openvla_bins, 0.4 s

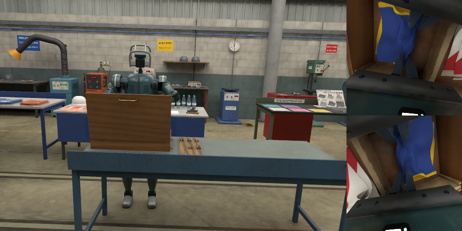R -367 204 2110, 9 99 -6, -7 -6 -100, 10. L -281 207 2096, -19 98 -6, 7 7 100, 11. Base. Camera 663, 3 -98 -20

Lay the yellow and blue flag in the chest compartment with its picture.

129 127 127 128 128 128 66 128 127 127 128 128 129 65 128 128 128
